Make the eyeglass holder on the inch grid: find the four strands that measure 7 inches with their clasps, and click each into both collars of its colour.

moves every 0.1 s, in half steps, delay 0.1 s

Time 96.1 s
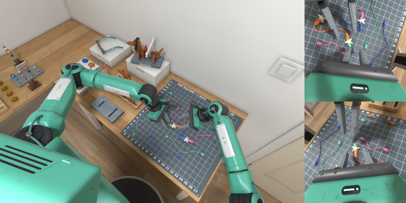C556 R532698349431572505506499600046e581674255 L514695348542587476449500414026e403646386

R484500499499500475500 L464488489493540490500
R484502499498500476500 L464492489494538492500e473496497
R484500499498498476500 L465496487493538493500
R484500499499500475500 L466496490491540492500
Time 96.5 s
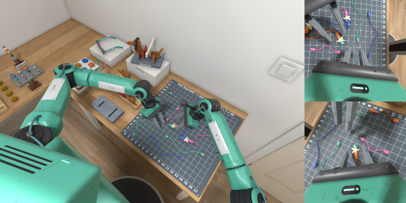C556 R528699350445583503506500600046e582670259 L507693346539583461427501431026e395646386

R486500501500500476500e494490521 L467498489490540493500
R487500499501500479500 L467496489491540495500
R491500498499500486500 L467498489491540495500
R496500499500500492500 L466498490490540496500
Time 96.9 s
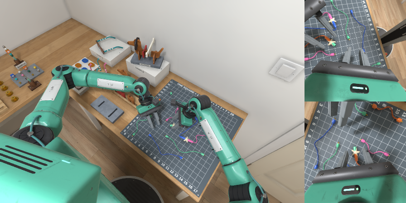C556 R525699350459591503505499600046e581668263 L500693344529579445411501455026e392647385

L466498490490540496500
L467498489490540496500
R500498497500500500500 L467498489490538499500
L466498490490538499500
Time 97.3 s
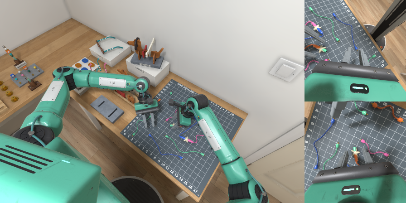C556 R525699350461592503505499600046e580667264 L492693342514574434402501481026e392649384

L467502492490540499500e523504502
L466504490489540500500
L466506490490540502500
L464510489490540502500
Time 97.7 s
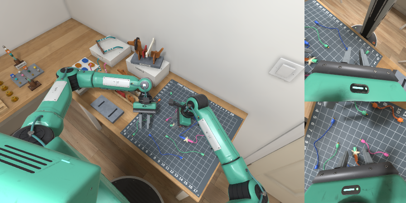C556 R525699350461592503505499600046e580666264 L485694341494568427400501509026e396650384

L466512490489540503500
L464512492489538503500
R500498497 L466512490490538505500
L466512490493538505500
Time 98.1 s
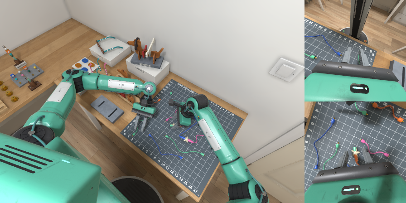C556 R525700350461592503505499600046e580666264 L478696339472562427407501536026e401653384

L470510491493534505500e530504500
L476508494493526505500e526492505
L486504495497516503500e520482508
L493500496499508501500e514486505
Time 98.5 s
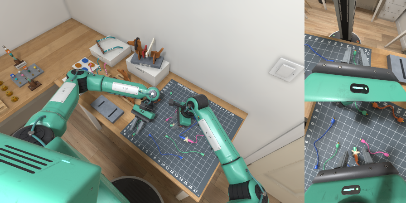C556 R525700350461592503505499600046e580666264 L472699338455557432417501556026e406653384

Le509492502
hold
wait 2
R500502497 L500502497
R498508496500502500500 L498506496501498499500
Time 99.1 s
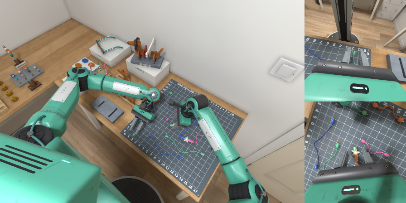C556 R525699350461592503505499600046e580667264 L472699338453557432418501558026e407651385

R498520496499506499500 L497518494503494500500
R498526496499506499500 L495526493501492501500
R498526496 L497526494
R500520497 L498520496
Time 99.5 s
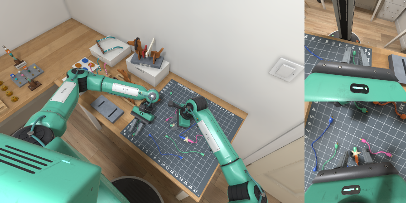C556 R525703350461592503508500600046e580668263 L471702337455557431416500555026e406653384

R501510499 L500510497
R501502499
R500498497
R500498497500500500460 L500498497501500499474
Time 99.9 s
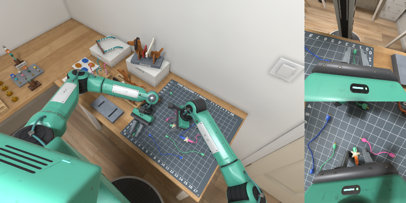C556 R525706350462592503509500600046e580669263 L471705337455557431416500554026e406654384

R500498497500500500460
R500498497500500500464 L499498499500500500500
hold
hold
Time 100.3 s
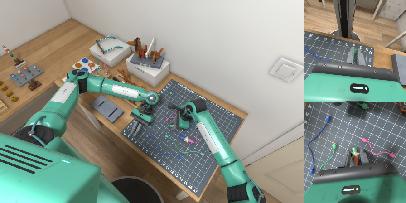C556 R525706350462592503509500600030e580669263 L471705337456557431416500554010e405654384

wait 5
R500496497
R500494497 L501494499
R501486496 L504484501500498500500
R501480493501502501500 L509474505500494500500
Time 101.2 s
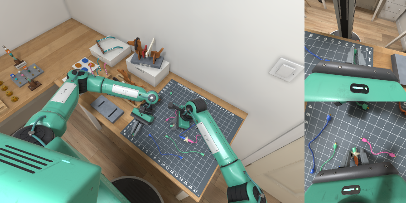C556 R525705350462592503509500600030e580669263 L471704337456557431416500554010e405654384

R504480484500506500500 L515464514500490500500
R503486476500508500500 L524454522500484500500
R500496473500506500500 L534442531500478500500
R498504476500506500500 L541432541501474501500e502466510
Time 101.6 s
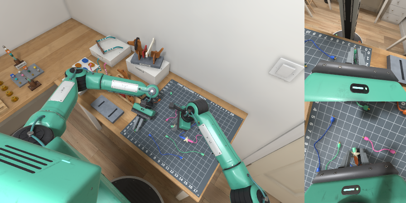C556 R525702347462592505513500599030e582668260 L475697341462557427411500547010e405651385

R498506485 L549424547500468500500e503462511
L555420553500464500500
R499500499 L550416552500462500500
R499498499 L543414545500460500500
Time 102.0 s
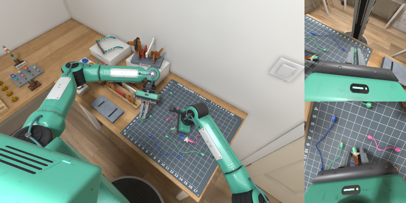C556 R525704344462592506515500599030e583670258 L485681352480557420403500525010e404644387

L526416534500460500500
L507420525500460500500
L482432514500460500500e430466496
L459442503500460500500
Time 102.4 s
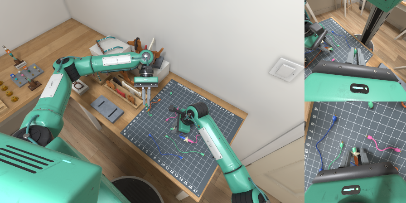C556 R525704344462592505515500599030e583670258 L489664359503557418400500496010e398638388

L435456491500460500500
L417468484500460500500
L410484480500462500500
L411500478500462500500
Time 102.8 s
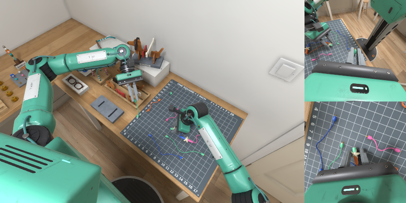C556 R525704344462592505515500599030e583670258 L475656357527557423405500467010e374632382

L434516477499462501500
L461524480500460500500
R501500499 L492536482500462500500
L516544482500462500500
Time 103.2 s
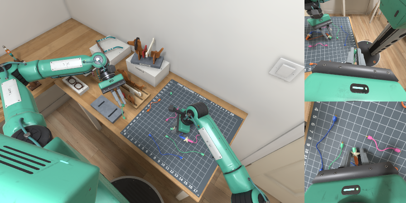C556 R525704344462592505515500599030e583670258 L463660353547557433418500442010e349627369

L545554484500460500500
L570562486500460500500
L586568486501460501500
L593570485501460501500e557532539
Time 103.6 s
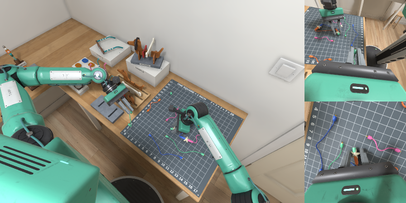C556 R525704344462592505515500599030e583670258 L476674351565557451440500420010e349630368

L594568486501460501500e568528544
L593568488501460499500e577532543
L586562486501464499500e578538539
L577556487500468500500e575550531
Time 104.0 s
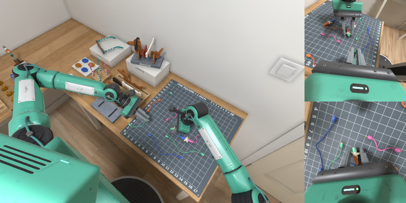C556 R525704344462592505515500599030e583670258 L493687349576557468461500408010e359635375

L573550488501472501500e570578515
L572548490503474500500e562596503
L562542492501478499500
L549534494500484500500
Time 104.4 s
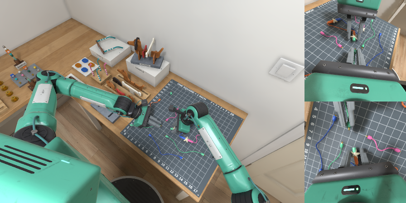C556 R525704344462592505515500599030e583670258 L508697347580557483479500402010e373649378

L537524496501490501500
L525514496501494501500
L514508497
hold
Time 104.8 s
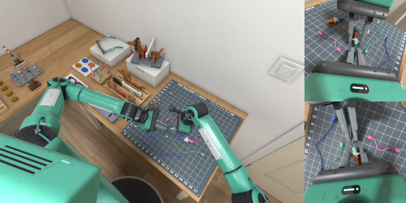C556 R525704344462592505515500599030e583670258 L514702346581557488486500401010e381660377

hold
L500498497
hold
hold
hold
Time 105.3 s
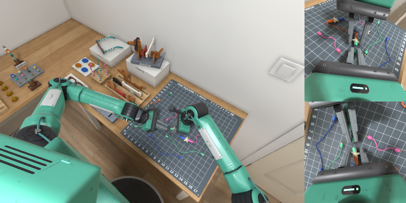C556 R525704344462592505515500599030e583670258 L515702346581557488486500401010e382661377

hold
hold
L504498496501500499500
L507498495
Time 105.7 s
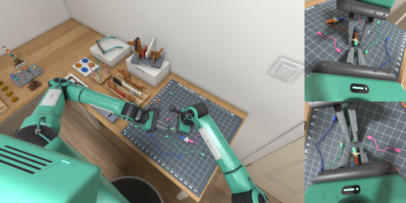C556 R525704344462592505515500599030e583670258 L515702346581557488486500401010e382661377

L510498495500498497500
L510498495
L508498494
L507498498
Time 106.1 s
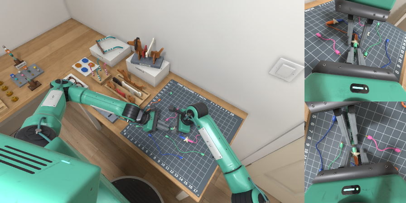C556 R525704344462592505515500599030e583670258 L517702345582556489486500401010e383663376

L507498498
L508498497
R493496499 L510498495
R487496499500500503500 L513498495500500497500
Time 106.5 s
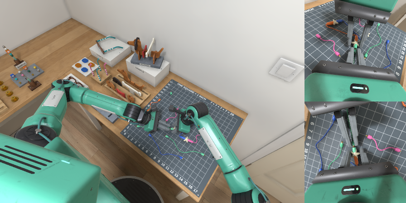C556 R525704344462592505515500599030e583670258 L518702345582556489487500401010e384663377

R482496499502500504500 L515498495
R480496501503500506500 L518498495
R480496501 L517498494
R482496499502498507500 L514496494500500494500
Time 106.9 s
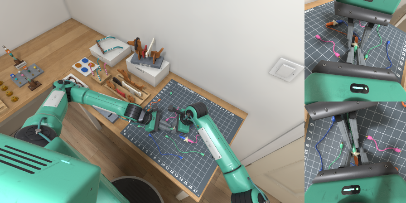C556 R525704344463593506516500599030e583670258 L519703345582557489487500401010e385664377

hold
hold
L514498494500502497500
hold
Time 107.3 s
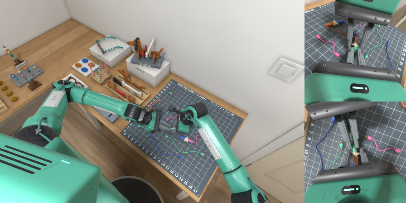C556 R525704344462592506515500599030e582670258 L519702345582556489487500401010e385664376

hold
R487498499500498503500 L508500494
R491500498501498501500 L501502496
R494504497 L498506496
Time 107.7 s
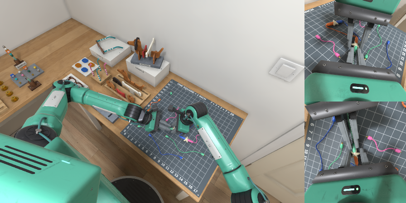C556 R524704344462593505515500599030e582670258 L519703345582556489487500401010e385664377

R496506499500500500500 L496508496500500500500
R497506497 L496506496
R499502499 L496504499
L497502497
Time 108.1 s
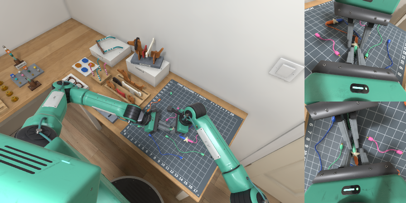C556 R524705344463593505515500599030e582670258 L518704345582556489487500401010e384665376

hold
hold
R503496497500500500513
R504490498
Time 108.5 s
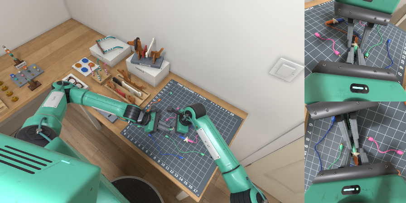C556 R524706344462593505515500599032e582670258 L518704345583555489487500401010e384665376

R507478498
R509466502501504499500
R506462517501514499500
R504464534500522500500
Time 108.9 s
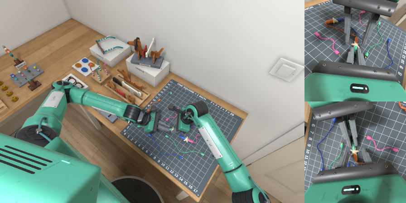C556 R525701345463593506517500599043e583669259 L518705345582556489487500401010e384665376

R502470548500530500500
R501474558500538500485
R497478562501540499500
R497482562501540499500
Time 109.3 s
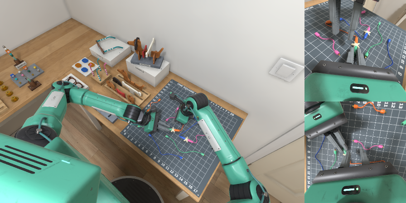C556 R525695358466593516542500591028e580665266 L518704345582556489487500401010e384665376

R498488561501542499500e472498537
R500492559500542500500
R500496559500540500500
R500496559501540499500
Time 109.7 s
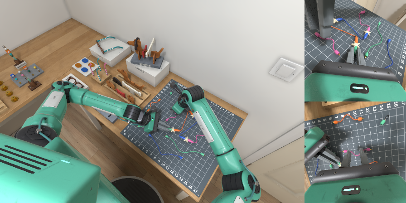C556 R525693369471593523564501577028e576665272 L518704345582556489487500401010e384665376

R500498559501542499500
R500500557501542499500
R501500558501540499500
R500504559501540499500
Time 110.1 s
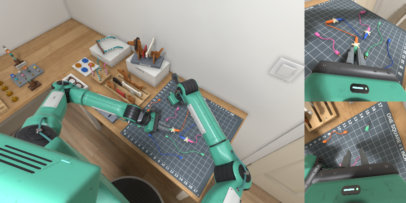C556 R525693382480593531584500554028e569663279 L518704345582556489487500401010e384665376

R500510559500542500500
R498516558500542500500
R500518559501540499500
R500518557501538499500
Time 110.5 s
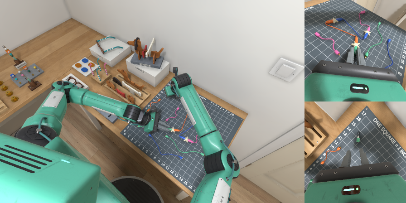C556 R525696395490593535596500528028e561660288 L518704345582556489487500401010e384665376

R499514545501532499500
R501510531501524499500
R502504515
R502500504500506500500
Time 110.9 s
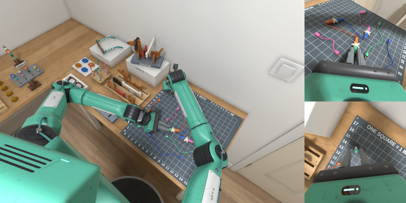C556 R525700404498593536600499507028e552658294 L518704345582556489487500401010e384665376

R500498500500502500500
hold
hold
hold
R501502496
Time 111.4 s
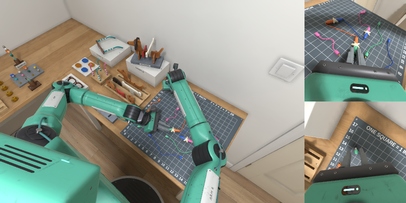C556 R525700405498593536600499506028e550657295 L518704345582556489487500401010e384665376

R501508496501498501500
R501518499
R501526499503498500500
R500526497
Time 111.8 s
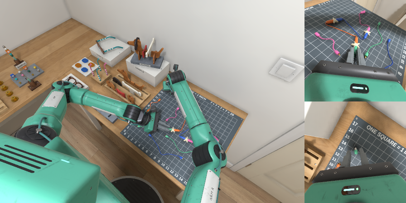C556 R525702405498593537600500507028e550658295 L518704345582556489487500401010e384665376

R501518496
R501506499
R501502499
R500498497
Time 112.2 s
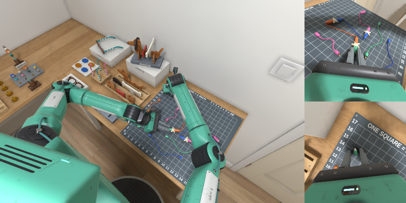C556 R525706405498593537600499507028e550660294 L518704345582556489487500401010e384665376

hold
R500498497500500500472
R500498497
hold
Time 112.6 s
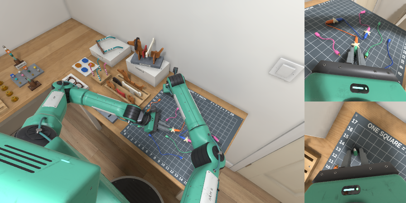C556 R525706405498593537600499507012e550660294 L518704345582556489487500401010e384665376

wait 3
R500494497
R501490496
R508480491500498500500
R516472482500494500500e517502491
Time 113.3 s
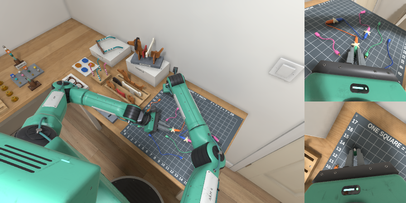C556 R525705404498593537600499507011e551660294 L518704345582556489487500401010e384665376

R534474463501484501500
R553484443501474501500
R569492428500468500500
R570500426499468501500
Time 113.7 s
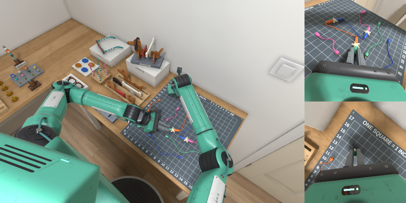C556 R532701398494593537598499518011e559662288 L518704345582556489487500401010e384665376

R554510441499474501500
R535518462500484500500
R515520481500492500500
R505518491
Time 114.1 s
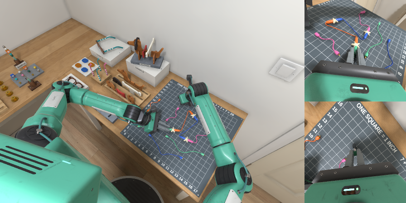C556 R543703386487593536594500535011e571664277 L518704345582556489487500401010e384665376

R501510496
hold
hold
hold
hold
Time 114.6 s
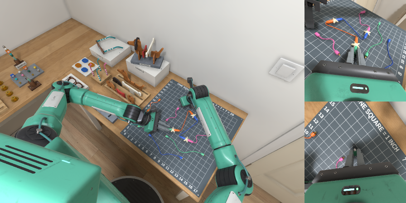C556 R544706385486593535593500536011e571666276 L518704345582556489487500401010e384665376

R501496499500500500514 L500496497500500500514
R501492496 L499490499
R501478490500498500500 L496478502501502501500e500476511
R501464479503496500500 L494468503501504501500e502462518
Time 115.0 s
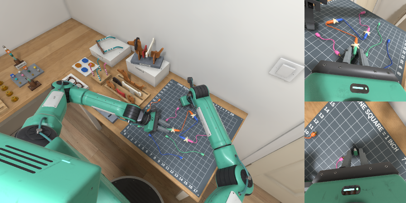C556 R544705385486593535593500536025e571665276 L518703346582556489487500401024e384664376

R495452461506490503500 L503464514502512507500e514442529
R489450438509482505500 L512468525503520511500e531426537
R482448419513474507500 L524470539503528514500e547414540
R473452405516466509500e542526422 L532478545505534515505
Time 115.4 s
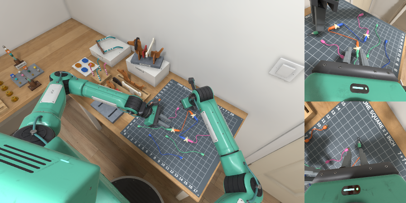C556 R543696376481591538589500545025e577665270 L519697350578560482476501403024e386654381

R465456402516464512500 L535480548506536517500
R455462407515464514500 L535486545508536518500
R436472419515462514500 L533490544509536517500
R418484433513462515500 L532496543509536514500
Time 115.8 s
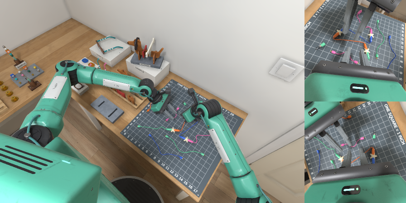C556 R535687357465584541576499565025e585669254 L526694360563570467453500412029e398642387

R406494443512462516500 L530498544510536512500
R400500449512464516500 L530500544512536514500
R398506463511464518500 L530500544513536512500
R399512480511464518500 L530502544515536514500
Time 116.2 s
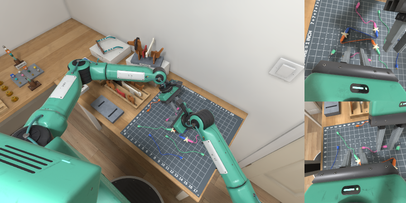C556 R516687346446576537556500583025e584675248 L532693370546578458432501427029e413641388

R397522500509464519500 L530510544516536512500
R399528513508464518500 L530516544516536509500
R402530518507464520500 L529522545516534509500
R407530518505466518500 L527522544516532509500
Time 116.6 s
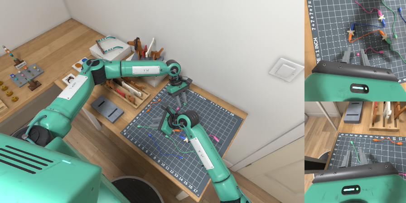C556 R492693348427564522529500596025e572684256 L539697381526586457414501450029e435639385

R424524515505474515500 L523516534513526507500
R445516509503482511500 L515510522510518504500
R472506504 L506504511507510501500
R489500500
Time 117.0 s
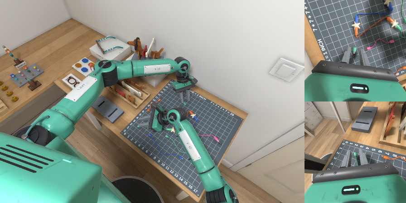C556 R480697350419557512515500599025e563688262 L543700386517590460407501463029e445638382

R500498497500500500500
L500500497
R501498499
hold
hold
